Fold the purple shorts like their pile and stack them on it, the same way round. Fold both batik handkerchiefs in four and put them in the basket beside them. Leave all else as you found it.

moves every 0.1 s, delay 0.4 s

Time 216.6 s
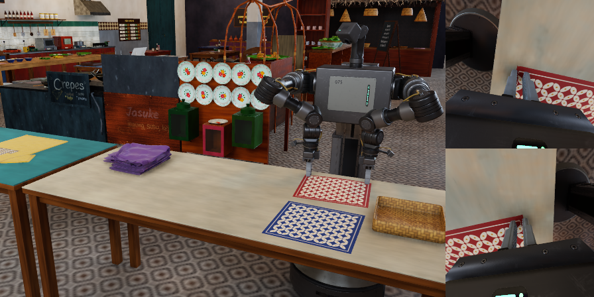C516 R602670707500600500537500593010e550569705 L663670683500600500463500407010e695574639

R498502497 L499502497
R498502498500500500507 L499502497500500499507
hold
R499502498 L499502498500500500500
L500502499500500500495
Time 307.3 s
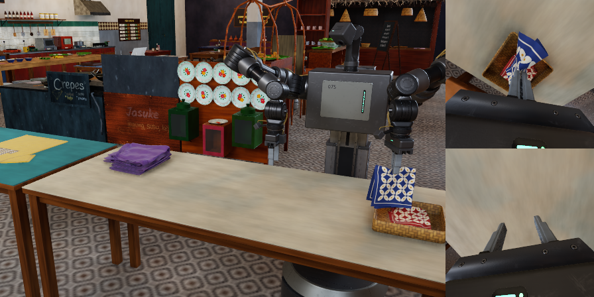C516 R553635653500600500541500591059e517533691 L650621582500600500500500600002e703530606

L515502488500516500500
L514502489500516499500
L512502491500513500500
L508501494500509500500e506505498
L504501497
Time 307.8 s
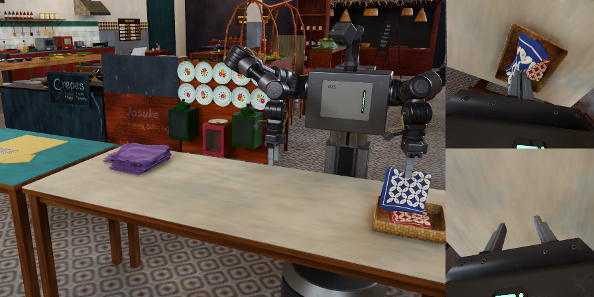C516 R553635653500600500541500591059e517533691 L658622576500600500528500596002e709532605

hold
hold
hold
hold
hold
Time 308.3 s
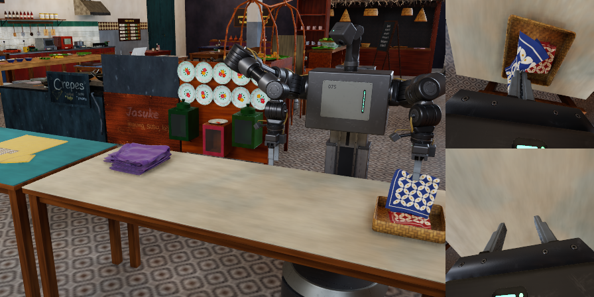C516 R553635653500600500541500591059e517533691 L662623573500600500541500591002e711533605

L501500500500501500500
hold
hold
hold
hold
L500504500
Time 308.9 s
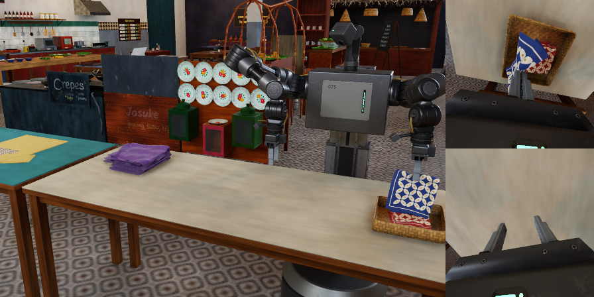C516 R553635653500600500541500591059e517533691 L662623573500600500542500591002e711533605

L501508499
L501514498
L501516496
L499517493e497515494
L497515491e496518493
L494511488
L493506485
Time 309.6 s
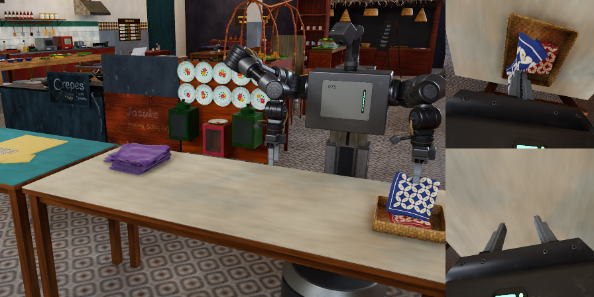C516 R553635653500600500541500591059e517533691 L662627573501600500542500591002e711536604

L492504483
L493504486
L497509494
L502512503
L506510511499500501500
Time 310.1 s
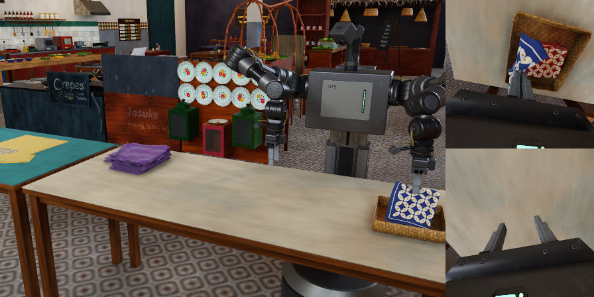C516 R553635653500600500541500591059e517533691 L660633567500600500542500591002e706542601

L507507515498500502500
L507504517497500502500
L508503517497500501500
L507504516495500502500
L506506514494500503500
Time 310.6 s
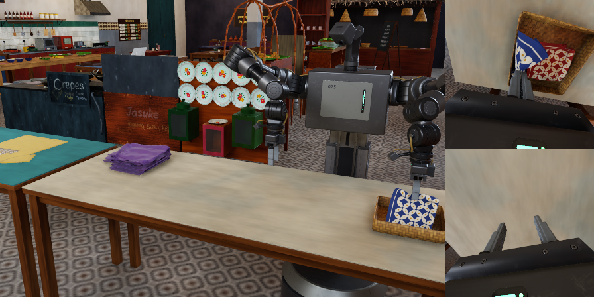C516 R553635653500600500541500591059e517533691 L660638567500600499542501591002e709545601

L507508513493500504500
L507509513493500504500
L506509513492500504500
L505510513492500504500
L505511512492500503500
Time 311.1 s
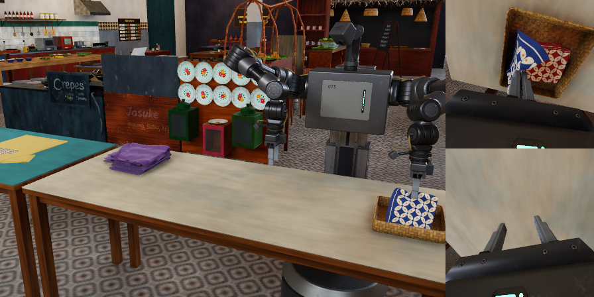C516 R553635653500600500541500591059e517533691 L663640575496599490541511590002e720546602

L506512512492500503500
L506511512493500504500
L506511512493500504500
L506511512493500503500e514518501
L506510512492500503500e513519501
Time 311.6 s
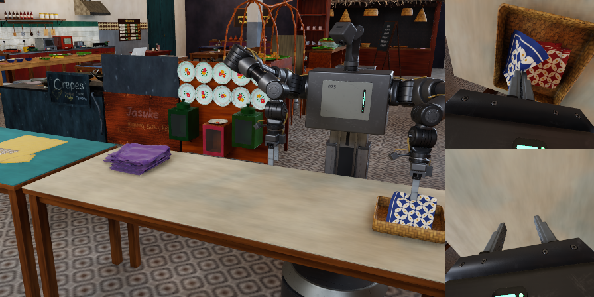C516 R553635653500600500541500591059e517533691 L666646581490597476540526588002e728550603

L506510512493500503500
L505510513493500503500
L505511513494500503500
L506510513494500503500
L507510512494500503500
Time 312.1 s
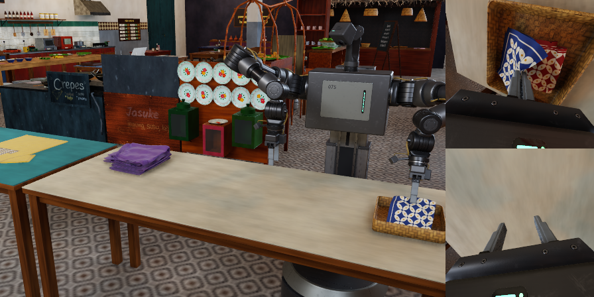C516 R553635653500600500541500591059e517533691 L670651587484592463538540584002e734558603

L506511513494500503500
L506511513494500503500
L506510512494500503500
L505508510495500502500
L503505507496501501500
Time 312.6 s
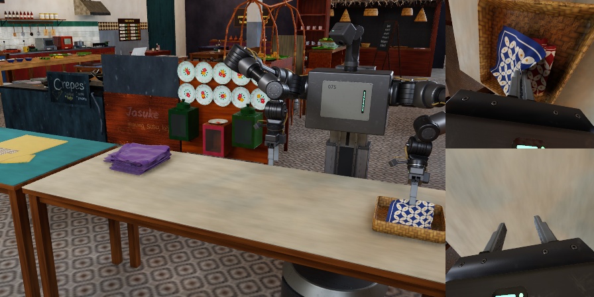C516 R553635653500600500541500591059e517533691 L673657594479586454535551579002e737566604

L501503503
L500501501
hold
hold
L500500500500500500514
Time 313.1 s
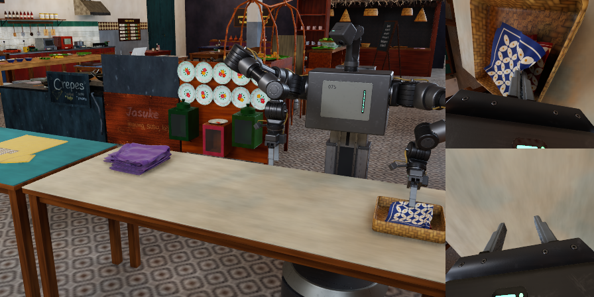C516 R553635653500600500541500591059e517533691 L675661599476581447534559574002e740572604

hold
hold
hold
hold
hold
hold
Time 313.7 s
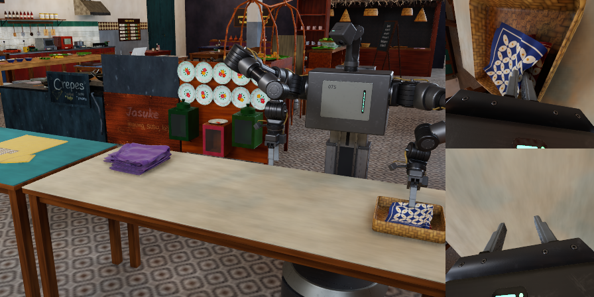C516 R553635653500600500541500591059e517533691 L675661599476581447534559574016e740573604

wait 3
L502496504
L503492507
L504488511
L504485512500500500503e485486495
L503483509502500500500e481468494
L502483505504500498510e470440497
L503482500507499496500e475432503
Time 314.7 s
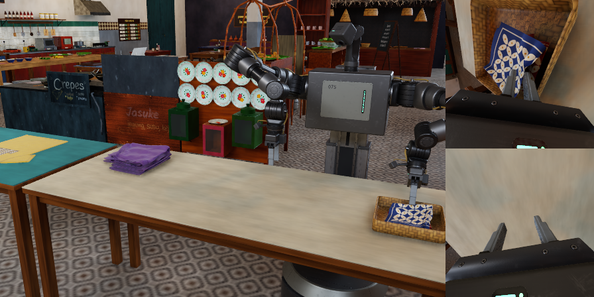C516 R553635653500600500541500591059e517533691 L676658601476581447534559574016e737570604

L502479498509499495507e492449508
L502480498511500495500e510469512
L502480496512500495507e517480512
L503481495512500495500e518487511
L502481495512500494508e516492508
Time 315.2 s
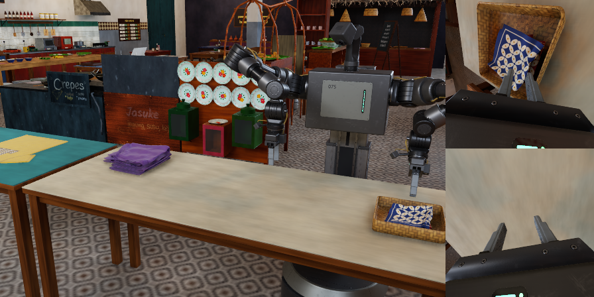C516 R553636653500600500541500591059e517533691 L677649604479586454536550579033e728546604

L501481495512500494500e512494507
L501481495511500494508e509496505
L503482495511500494500e506498503
L503483494512500495504e503498502
L502487494510500496500e500499500
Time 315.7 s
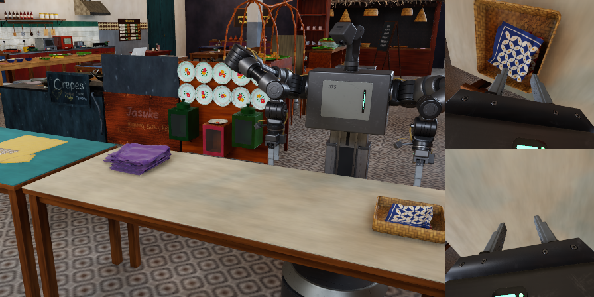C516 R553635653500600500541500591059e517533691 L678639601488596473540529587048e737539609

L501491496507500497500
L500495498504500498500
L500497499
hold
hold
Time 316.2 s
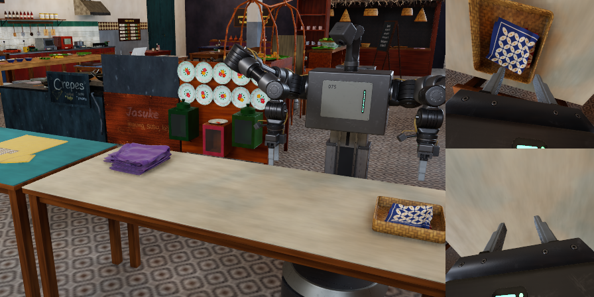C516 R553635653500600500541500591059e517533691 L679631599496599491541510590060e738538610

hold
L500498506500500499504
L500495512501500499512
L499491519502500499500
L498488524503500499507
L498487526503500499500
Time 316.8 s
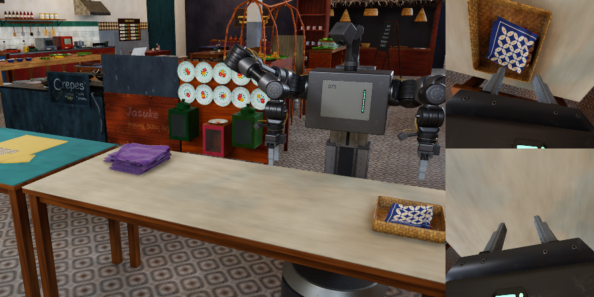C516 R553635653500600500541500591059e517533691 L679631598496600492541509591060e737537610

L499488525503500499507
L499488526503500498500
L499489525503500498504
L499491520
L499493514502500500500e498490505
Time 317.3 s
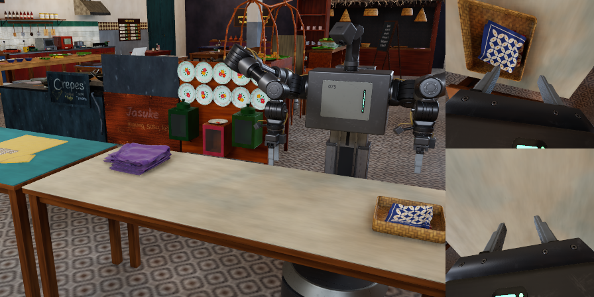C516 R553635653500600500541500591059e517533691 L679625609498600496541504591085e736533611

L500497507e498493504
L500499503e499498501
Le500501500
hold
hold
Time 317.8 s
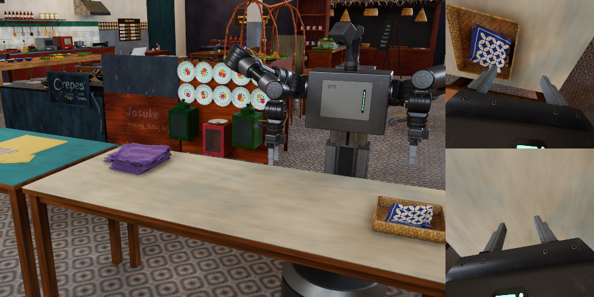C516 R553635653500600500541500591059e517533691 L678621619500600500541500591090e735528613

hold
hold
L499499500
hold
hold
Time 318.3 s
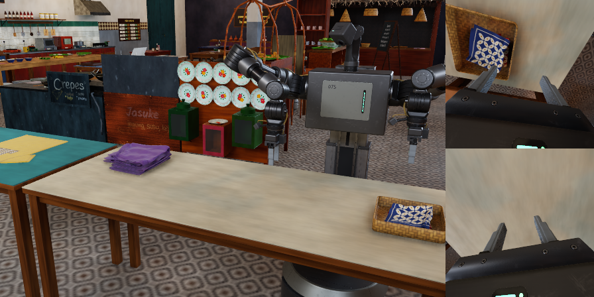C516 R553635653500600500541500591059e517533691 L678621620500600500541500591090e735528613

hold
L501503493
L501507485500501500497
L502512476500502500500
L503515471500503500500
L503517469500503500500
L503518471499503500496
L503520472499503500500
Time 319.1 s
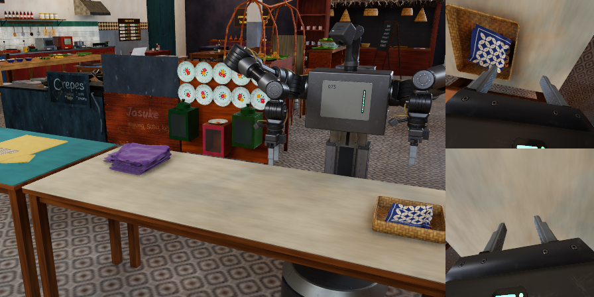C516 R553635653500600500541500591059e517533691 L678622616500600500542500591088e735531612

L503522472
L502524473499502500500
L502525475499503500497
L502526477500504500500
L502527478500503500500e496524492
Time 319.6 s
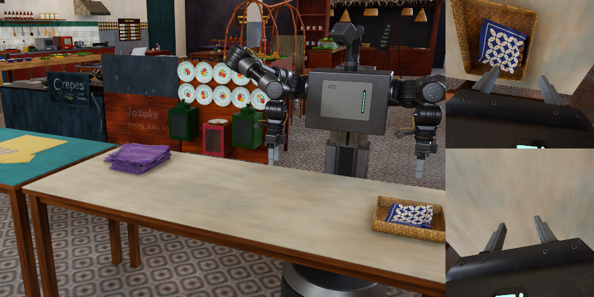C516 R553635653500600500541500591059e517533691 L680632601500600500547500588083e735539608

L501529480499503500500
L501530483499502500500
L501524488500502500500
L501517492
L500512496e502513498
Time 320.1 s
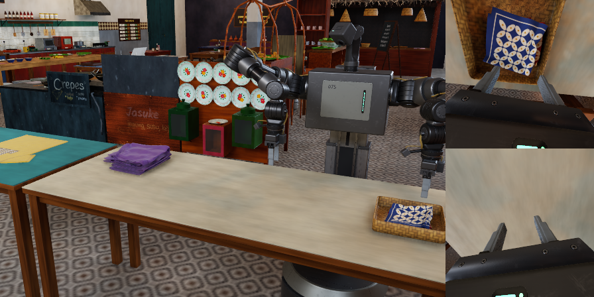C516 R553635653500600500541500591059e517533691 L681645588500600500551499586080e732550604

L501510499e505513499
L503511499e503512499
L503513498
L503514498
L503515498
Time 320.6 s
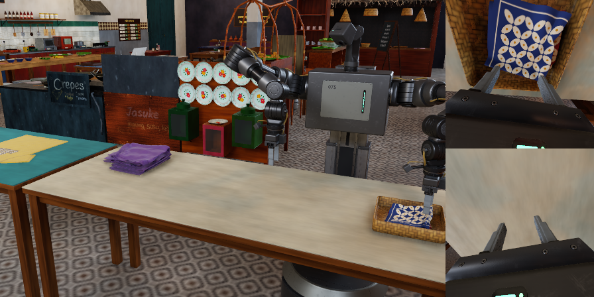C516 R553635653500600500541500591059e517533691 L681656583500600500553499585080e731557602

L503515498
L503515498
L502511498
L502508499
hold
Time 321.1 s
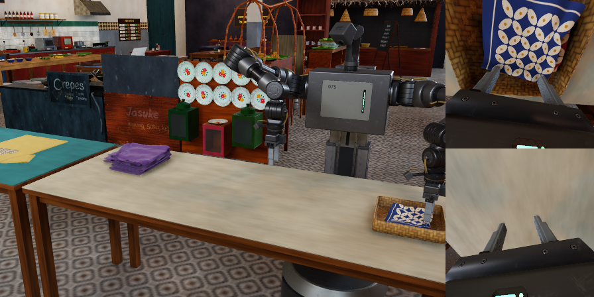C516 R553635653500600500541500591059e517533691 L683663582501600500553499585080e731563602

hold
hold
L500500500
L500501500
L500502500
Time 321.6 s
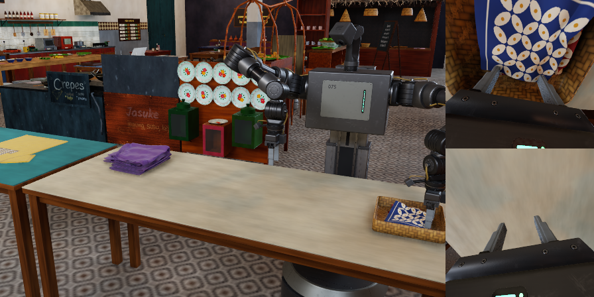C516 R553635653500600500541500591059e517533691 L684667581500600500553500585080e731565601

L500503500
L500503500
hold
L500501500
hold
hold
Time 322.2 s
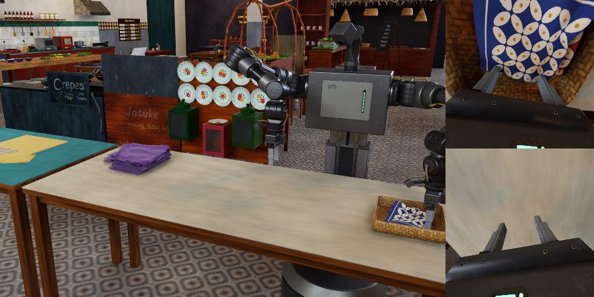C516 R553635653500600500541500591059e517533691 L684668581500600500553500585080e731565601

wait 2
L500494500
L500486501
L500477501
L500472501
L499470500
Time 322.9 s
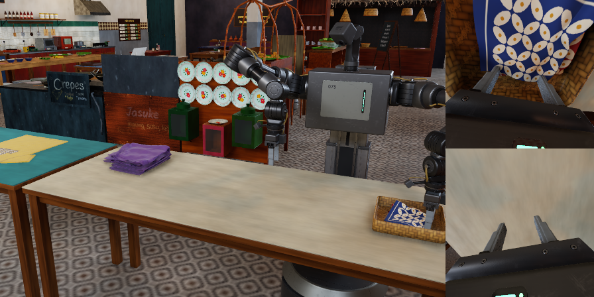C516 R553635653500600500541500591059e517533691 L684668581500600500553500585080e731565601

L499470501500499500504
L498470503
L497471506500498500503
L496471509500497500500e500481504
L495472511
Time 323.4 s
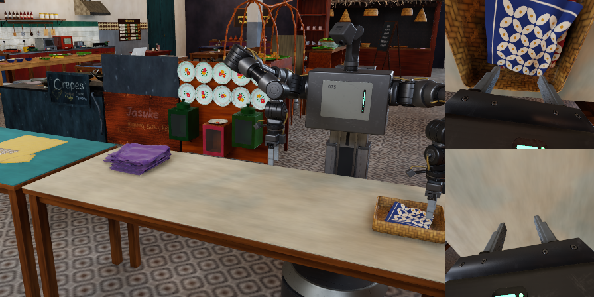C516 R553635653500600500541500591059e517533691 L684655582500600500553500585080e734557603

L494473513500498500500
L493475514500498500503
L495480511501498500500
L496486508
L498493505500499500500
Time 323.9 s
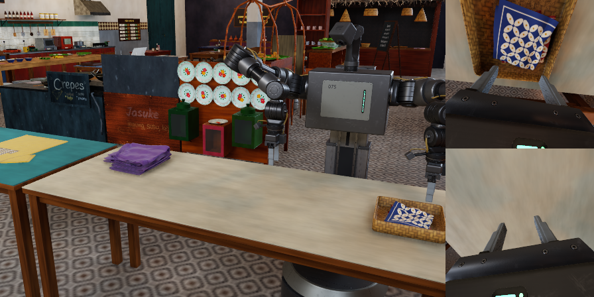C516 R553635653500600500541500591059e517533691 L682641586500600500550500587087e735548605

hold
L500500500
hold
hold
L499497507
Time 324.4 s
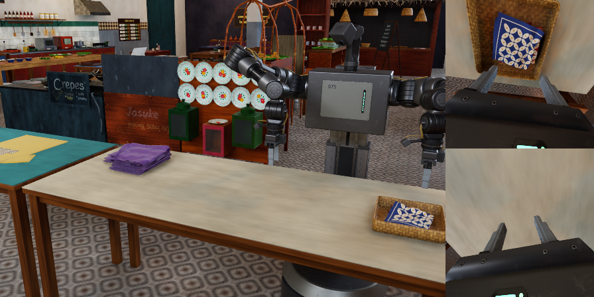C516 R553635653500600500541500591059e517533691 L680633590500600500548500588090e735545606

L497494514e498489503
L495491521500499500500e496482505
L494489527500498500500e496485504
L494488530500497500500e498487504
L494488530e497489503
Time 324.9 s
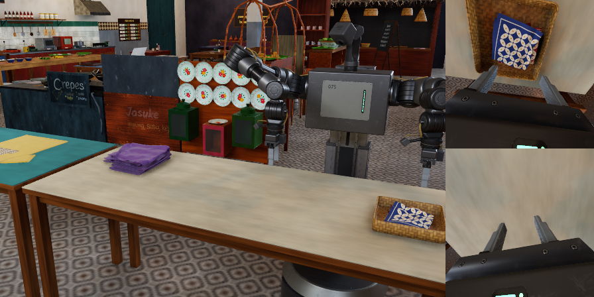C516 R553635653500600500541500591059e517533691 L679632593500600500548500588090e735543607

L494488530501498500500
L494488529501498500500
L493488530501498500500
L493488529500498500500
L495490524
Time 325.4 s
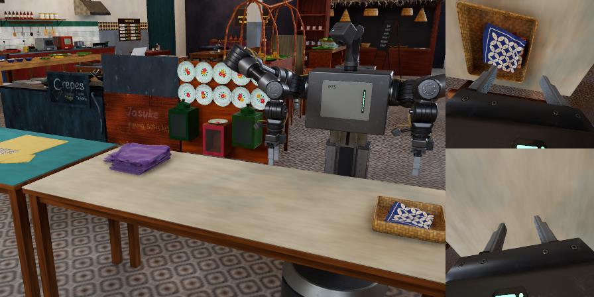C516 R553635653500600500541500591059e517533691 L676626607500600499544501590090e733536609

L497493516
L499497508
hold
hold
hold
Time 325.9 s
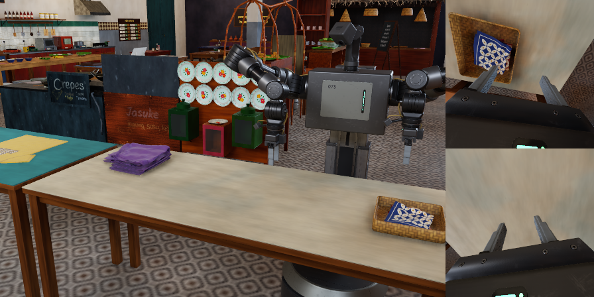C516 R553635653500600500541500591059e517533691 L673621620500600499542501591090e730531610

hold
hold
hold
hold
hold
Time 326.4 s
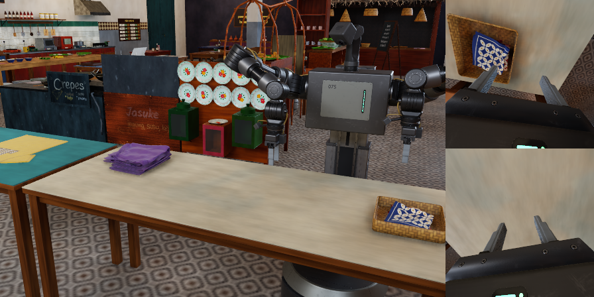C516 R553635653500600500541500591059e517533691 L673620621500600500542500591090e729531610

hold
hold
hold
hold
hold
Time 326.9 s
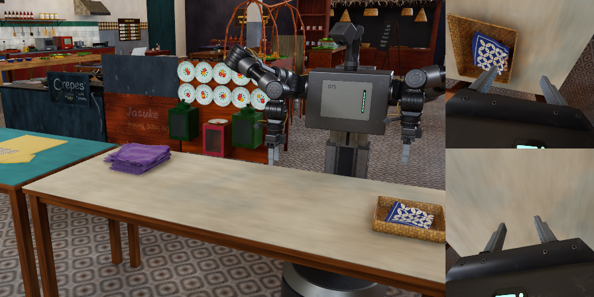C516 R553635653500600500541500591059e517533691 L673621621500600500542500591090e729531610

done
